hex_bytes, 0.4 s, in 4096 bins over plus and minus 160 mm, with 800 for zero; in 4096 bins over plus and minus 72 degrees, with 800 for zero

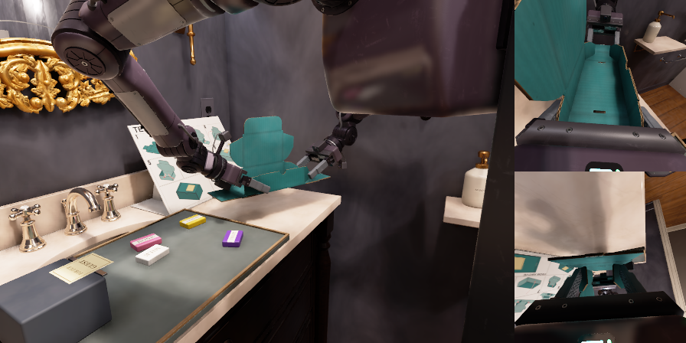R 142 242 947, -74 50 -46, 53 0 -85, 70. L -15 249 847, 73 50 46, 53 0 -85, 105. Base. Camera 344, -1 24 97, 100 3 0

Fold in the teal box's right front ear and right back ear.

8037FD7FE7FD7FE802ACF800800800800800800179800800800
